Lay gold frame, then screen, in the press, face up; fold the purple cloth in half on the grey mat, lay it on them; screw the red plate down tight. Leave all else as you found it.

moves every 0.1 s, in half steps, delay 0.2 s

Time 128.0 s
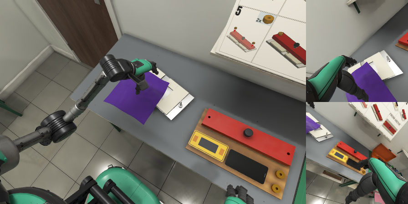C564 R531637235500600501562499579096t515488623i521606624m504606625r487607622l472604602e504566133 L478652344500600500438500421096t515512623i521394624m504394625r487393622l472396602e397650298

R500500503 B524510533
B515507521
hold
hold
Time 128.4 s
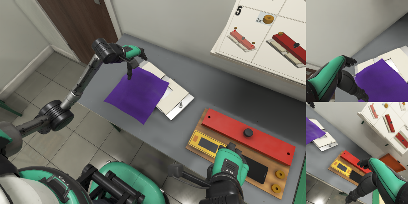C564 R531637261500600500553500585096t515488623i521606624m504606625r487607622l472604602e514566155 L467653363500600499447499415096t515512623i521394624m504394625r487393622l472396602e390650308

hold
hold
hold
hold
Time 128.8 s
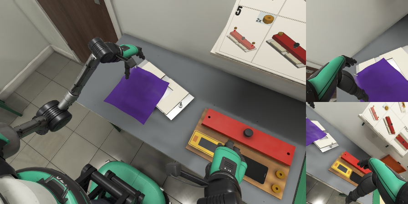C564 R530637260500600500553500585096t515488623i521606624m504606625r487607622l472604602e515566158 L466652362500600500447500415096t515512623i521394624m504394625r487393622l472396602e389650309

hold
hold
hold
hold
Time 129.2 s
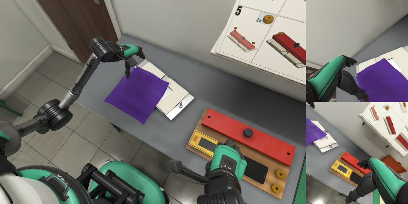C564 R530637261500600500553500585096t515488623i521606624m504606625r487607622l472604602e515566158 L466653363500600499447499415096t515512623i521394624m504394625r487393622l472396602e389650309

hold
L502496499501506502500
L506490495502514503500e494490512
L511484491504524505500e490482523
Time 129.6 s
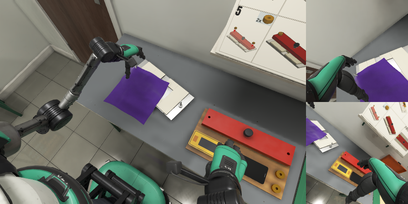C564 R530637261500600500553500585096t515488623i521606624m504606625r487607622l472604602e515566158 L466653363500600499447499415096t515512623i521394624m504394625r487393622l472396602e389650309

L511482489505534509500e483474531
L510480487506544511500e478466537
L508476484505550513500e474458541
L501478482504556515500e469450545
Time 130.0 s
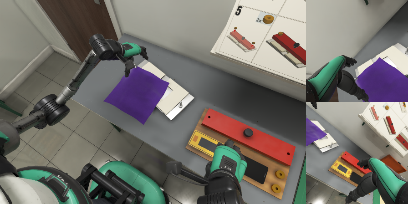C564 R530637261500600500553500585096t515488623i521606624m504606625r487607622l472604602e515566158 L468649361495600503431499428096t515512623i521394624m504394625r487393622l472396602e387647313

L494478482502560516500e463444547
L482478484501562517500e457438546
L471478485499562516500e452432543
L460478488495560514500e447428536
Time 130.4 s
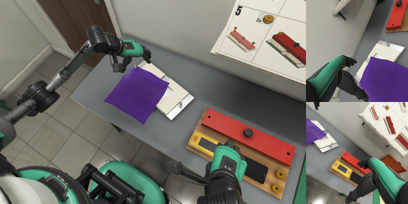C564 R530637261500600500553500585096t515488623i521606624m504606625r487607622l472604602e515566158 L467645358486598511408491462096t515512623i521394624m504394625r487393622l472396602e381636322

L451478490491556512500e444428529
L445474492488550507500e442428523
L442470494486544501500e441432516
L442468497483540498500e442438507
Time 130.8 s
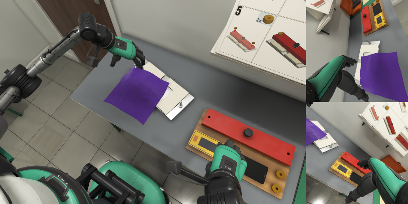C564 R530637261500600500553500585096t515488623i521606624m504606625r487607622l472604602e515566158 L460641356482597515402481499096t515512623i521394624m504394625r487393622l472396602e370622330

L445464497482534494500e444446500
L449464497484526489500e449450497
L455466497486520488500e452458494
L463466498487516487500e461466492
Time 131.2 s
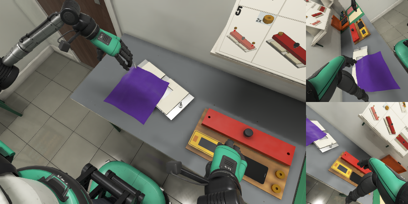C564 R530637261500600500553500585096t515488623i521606624m504606625r487607622l472604602e515566158 L447633354488599509406486532096t515512623i521394624m504394625r487393622l472396602e358608332

L472472499489512489500e468476492
L477476500493508491500e477482493
L484486500495504494500e484490495
L494492499498502497500
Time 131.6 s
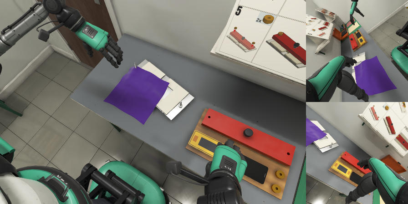C564 R530637261500600500553500585096t515488623i521606624m504606625r487607622l472604602e515566158 L440627354497600502410496543096t515512623i521394624m504394625r487393622l472396602e349601330

hold
hold
hold
R501498502
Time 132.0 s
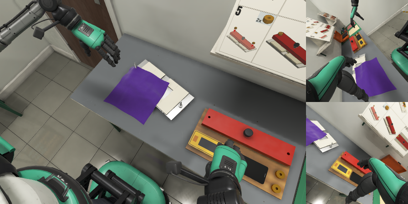C564 R530637261500600500553500585096t515488623i521606624m504606625r487607622l472604602e515566158 L438626354500600500410500545096t515512623i521394624m504394625r487393622l472396602e347600330

R505496506504500502500e506514498
R507496512505502503500e513526497
R512494519508502507500e520538500
R514494527511502507500e526548500
R515492536512502509500e532558508
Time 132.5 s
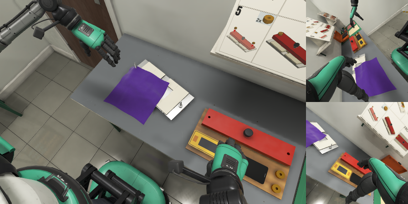C564 R531636262499600502553499585096t515488623i521606624m504606625r487607622l472604602e517569157 L438626354500600500410500544096t515512623i521394624m504394625r487393622l472396602e347600330

R513492543511502511500e538568516
R512492551511500511500e541572526
R507492561511496511500e542570538
R496494569511494511500e545570554
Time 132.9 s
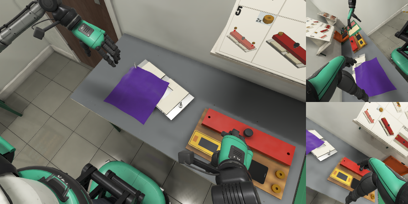C564 R534635270492599510555496584096t515488623i521606624m504606625r487607622l472604602e523581159 L438626354500600500410500544096t515512623i521394624m504394625r487393622l472396602e347600330

R488492578509490511500
R478490586506486508500e542560584
R466488593503484508500e537550596
R455480596502482503500e530534603
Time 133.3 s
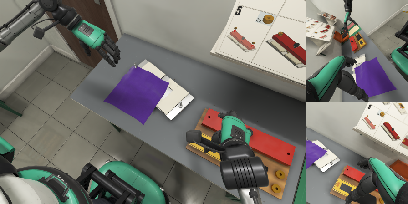C564 R533633285482597517551495586096t515488623i521606624m504606625r487607622l472604602e533596171 L438625354500600500410500544096t515512623i521394624m504394625r487393622l472396602e347600330

R446482593499480498500e522520610
R438476589498478494500e515506613
R432474586495478491500e506494615
R431472577493480488500e498482611
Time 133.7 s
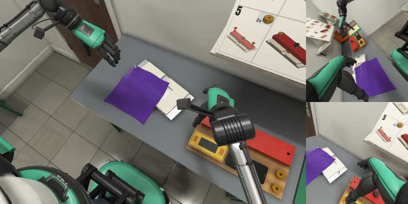C564 R524630305477596514539496592096t515488623i521606624m504606625r487607622l472604602e539604193 L439626354500600500410500544096t515512623i521394624m504394625r487393622l472396602e347599330

R432470569493480485500e490472601
R436472558495482484500e485468588
R441474548496486482500e481466576
R448476538496488482500e479468564
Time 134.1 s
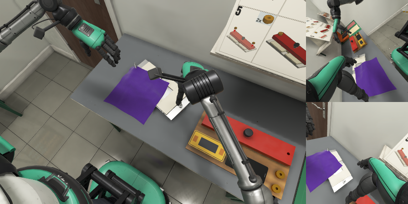C564 R509625321483598506524498597096t515488623i521606624m504606625r487607622l472604602e539601217 L438626354500600500410500544096t515512623i521394624m504394625r487393622l472396602e347600330

R458480530495490484500e481470550
R467484523497492487500e482476542
R477488516498494491500e487482528
R488494507
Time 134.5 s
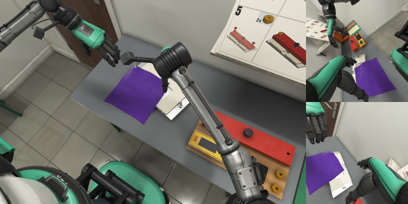C564 R498620330495600501514500599096t515488623i521606624m504606625r487607622l472604602e534594231 L438626354500600500410500544096t515512623i521394624m504394625r487393622l472396602e347600330

hold
R499498498502500499500
hold
hold
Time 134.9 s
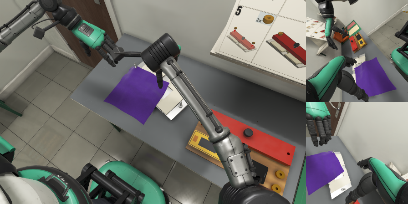C564 R495618332499600500512500599096t515488623i521606624m504606625r487607622l472604602e532591235 L438626354500600500410500544096t515512623i521394624m504394625r487393622l472396602e347600330

R500500500
R500508500e501518504 L500508500e501516502
R501518502498500501500e501542512 L500520500e506540505
R501532502e502562516 L501532502498500501500e509560508
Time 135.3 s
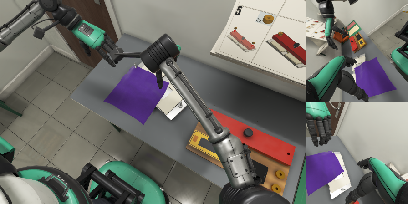C564 R495618332500600500511500599096t515488623i521606624m504606625r487607622l472604602e533591235 L438626354500600500410500544096t515512623i521394624m504394625r487393622l472396602e347600330

R502542503e505574516 L501540504e509570508
R501552502e505580516 L501550502e507574509
R500558500e507582515 L500558500e506576508
R500552500e507574515 L500552500e505570509
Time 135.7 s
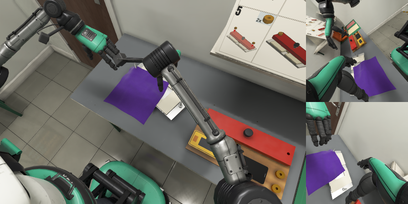C564 R496625332499600499512501599096t515488623i521606624m504606625r487607622l472604602e533603238 L438632354499600499410500544096t515512623i521394624m504394625r487393622l472396602e349611331

R500548500e507568515 L500546500e506566511
R500544500e505566516 L500544500e506564511
R500540500e505562516 L502542499498500501500e506560511
R500540500498500501500e505560516 L502540499e506558511
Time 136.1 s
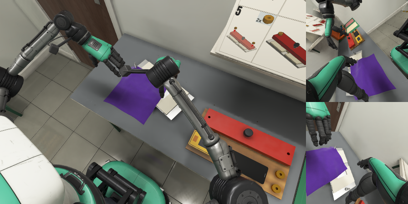C564 R496637333499600500511500599096t515488623i521606624m504606625r487607622l472604602e535620241 L439644354500600500410500544096t515512623i521394624m504394625r487393622l472396602e350626333

R500538500e506558518 L499538498e506558511
R500540500e506560518 L499540498e504560512
R499542498e506564518 L500544500e504562512
R499544498e506566518 L500542500e506562511
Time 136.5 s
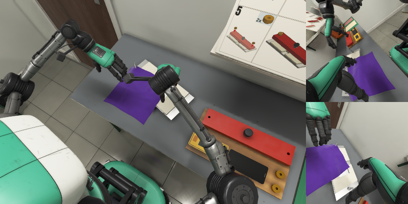C564 R496646333499600499512501599096t515488623i521606624m504606625r487607622l472604602e536633244 L439653354499600499410500544096t515512623i521394624m504394625r487393622l472396602e351639335

R500540500e505562519 L500538500e507560512
R500538500e506560521 L500536500e507558512
R499536498e506560523 L499536498e507560512
R499534498e506562523 L499536498e508562514
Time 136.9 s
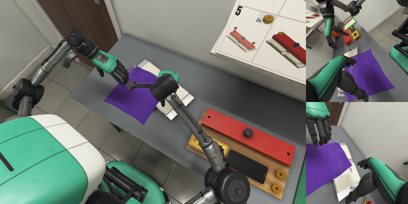C564 R496655333499600499512501599096t515488623i521606624m504606625r487607622l472604602e537647248 L439662354499600499410500544096t515512623i521394624m504394625r487393622l472396602e352652337

R499532498502500499500e504564528 L499534498502500499500e511564514
R499526498e503560530 L500526497e514562517
R499514498e501546527 L499514498e517548515
R498500497e496524518 L499502498e513526507
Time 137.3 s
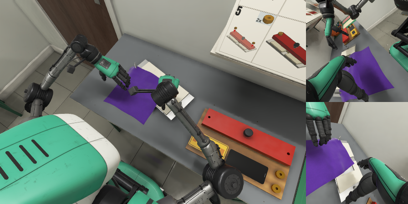C564 R496663332499600499512501599096t515488623i521606624m504606625r487607622l472604602e539660252 L439670354500600499410500544096t515512623i521394624m504394625r487393622l472396602e353666340

R498494497502500499500e495506506 L498496497
hold
L499504498500500500500
L501504502
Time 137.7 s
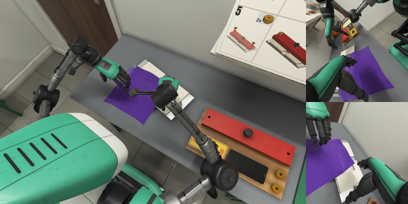C564 R496664332500600500512500599096t515488623i521606624m504606625r487607622l472604602e538666257 L438671354500600500410500544096t515512623i521394624m504394625r487393622l472396602e356672342

E501499
E509491
R499500498 E522478
E527472
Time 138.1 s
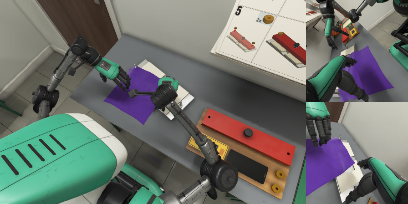C564 R495664332500600500512500599096t515488623i521606624m504606625r487607622l472604602e538667256 L438672354500600500410500544096t515512623i521394624m504394625r487393622l472396602e355672342

E521479
hold
hold
hold
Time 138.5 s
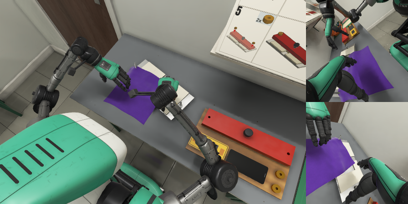C564 R495664332500600500512500599096t515488623i521606624m504606625r487607622l472604602e538667256 L438672354500600500410500544096t515512623i521394624m504394625r487393622l472396602e355672342

hold
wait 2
R494504520500498500500t500504501i500497501m500496500r500496500l500497502 L502514499t500497501i500503501m500504500r500504500l500503502
R485508545500494500500t500509501i500491501m500491500r500491500l500493504 L503528498502500499500t500491501i500509501m500509500r500510500l500507504
R474512568500492500500t500511501i500489501m500488500r500488500l500491504 L503536498t500488501i500511501m500512500r500512500l500509504
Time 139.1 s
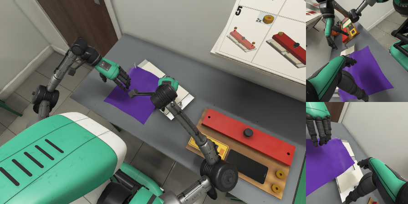C564 R495664332500600500512500599096t515488623i521606624m504606625r487607622l472604602e538667256 L438672354500600500410500544096t515512623i521394624m504394625r487393622l472396602e355672342

R467514584500492500500t500513500i500488500m500488500r500488500l501491504 L503534498502500499500t500488500i500512500m500512500r500512500l501509504
R466516592500490500500t500512500i500489500m500488500r500488500l501492503 L505534497t500495501i500502500m500501500r500505500l500504502
R467518594502490499500t500512500i500489500m500488500r500488500l500491502 L505534497502502496500t501480500i500510501m500506500r500504500l500503501
R468518596502490499500t500513500i500489500m500488500r500488500l500488501 L505534497t500499500i500499500m500501500l500502501
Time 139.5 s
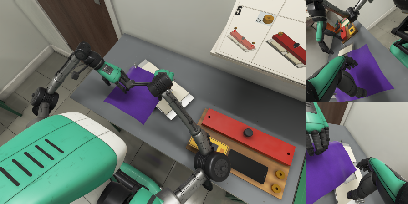C564 R491667345500600499507501600078t515501624i521593626m504594625r488594622l472595607e532666265 L439678353501600501410500544078t515499624i521407626m504407625r488406622l472405607e353674340

R466516597502490499500t500512500i500489500m500488500r500488500l500487500 L503532498502500499500t500487499i500507500m500505500
R467516594503490501500t500510500i500488500m500488500r500488500l500488500 L503532498502500499500t499507499i500499499m500501500
R470518587504492500500t500509500i500487500m500488500r500488500l500488500 L503528498
R479524572504494500500t500509500i500487500m500488500r500488500l500488500 L503516498
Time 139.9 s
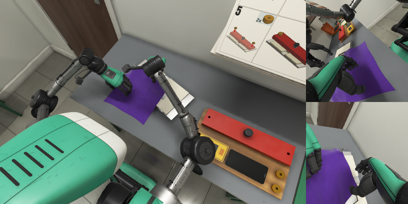C564 R483670366500600498499502600047t515516624i521578626m504578625r488578622l473580609e521662277 L440686353502600502411501545064t515490625i521411626m504410625r488410622l472408608e351677338

R489530554503496501500t500510500i500494500m500495500r500495500l500495500
R501538535t500506500i500494500m500494500r500495500l500495500 Li500499500
R508542524t500504500
R510542515502500499500t500502499i500497499m500498499 L500500500
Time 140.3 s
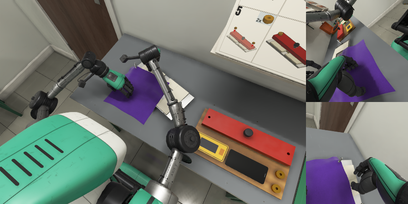C564 R479676381500600499494501600021t515528625i521563626m504564625r488564622l472566609e509659285 L441690353502600502411501545069t515495624i521411625m504411625r488410622l472409608e350678337

R507534512t501511497i500494498m500497499
R503518508t500502500i500501500m500499500
R501506502i500502501
Rm500501500
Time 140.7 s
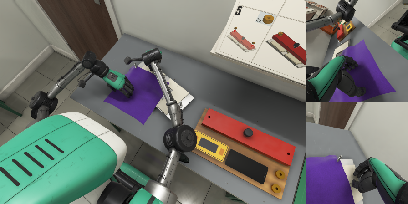C564 R480684385500600499494501600010t515534624i521559625m504560625r488561622l472563609e507662285 L441690353502600502411501545069t515495624i521411625m504411625r488410622l472409608e350678337

hold
R500500500
hold
L499500498
L499506498
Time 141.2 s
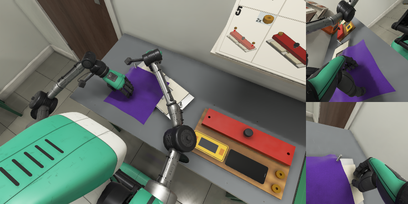C564 R480685386500600500494500600012t515534624i521561626m504560625r488561622l472563609e507663285 L441690353502600502411501545069t515495624i521411625m504411625r488410622l472409608e350678337

L499510498502498499500
L500510500
L500506500
L500504500
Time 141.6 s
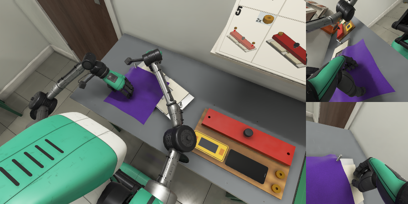C564 R480685386500600500494500600012t515534624i521561626m504560625r488561622l472563609e507663285 L441691353503600503410501545069t515495624i521411625m504411625r488410622l472409608e349679337

L500504500
L500506500
L500506500
Lt501501500
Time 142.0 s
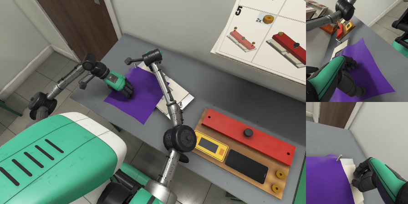C564 R480685386500600500494500600012t515534624i521561626m504560625r488561622l472563609e507663285 L441692353503600503410501544069t515495624i521411625m504411625r488410622l472409608e349679336

L500506500
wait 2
L502506499498500501500t501494500i500506500m500506500r500506500l500505501
L503504498t500488500i500511500m500511500r500511500l500511501
L503504498497500499500t500487500i500512500m500512500r500512500l500512500
L503504498t500487500i500512500m500512500r500512500l500510499
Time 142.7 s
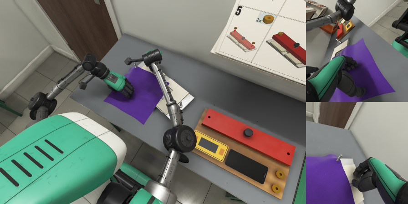C564 R480685385500600500494500600012t515534624i521561626m504560625r488561622l472563609e507663285 L441692353503600503410501544069t515496624i521411625m504412625r488412622l472410609e349679336

L505504497t501500500i500512500m500512500r500512500l500510500
L507504496i500512500m500512500r500512500l500512500
L507504496i500513500m500505500r500505500l500505500
L505504497i500507500m500505500r500505500l500505500
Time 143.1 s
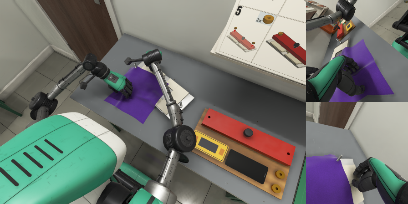C564 R480685386500600500494500600012t515534624i521561626m504560625r488561622l472563609e507663285 L442692352503600502410502544049t514490624i521424626m504427625r488428622l472426609e350679337

L503504498t500492500i500504499m500502500r500504500l500503500
L503504498t501485499i500506498m500504499r500504500l500505500
L505504497t501480498i500510497m500505498r500504500l500504500
L507502496t501482498i500510498m500506499r500503500l500504500
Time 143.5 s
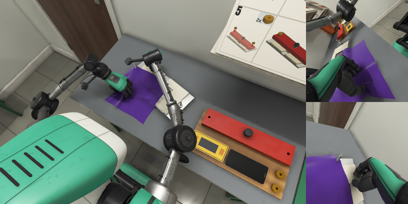C564 R480685385500600500494500600012t515534624i521561626m504560625r488561622l472563609e507663285 L443692351504600502410502544042t515490624i521431626m504435626r488436622l472434609e351680337

L507502496t501485498i500507499m500505499r500504500l500504500
L507502496t501491498i500505499m500505499r500505500l500505500
L505502497t500493499i500505500m500505500r500506500l500505500
L505502497t500494499i500505500m500505500r500505500l501505500
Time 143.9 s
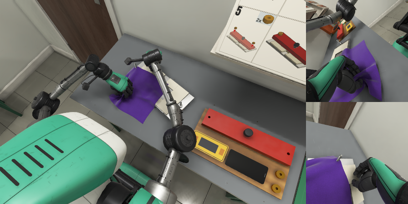C564 R480685386500600500494500600012t515534624i521561626m504560625r488561622l472563609e507663285 L444692351503600502410502544016t516472623i521441624m504441624r488440622l472439609e352680337

L505502497t500495499i500504500m500504500r500504500l501504500
L505502497t500498500i500503500m500504500r500505500l500505500
L505502497t500501501l500504500
L505504497t500502501i500500501r500504500l500504500
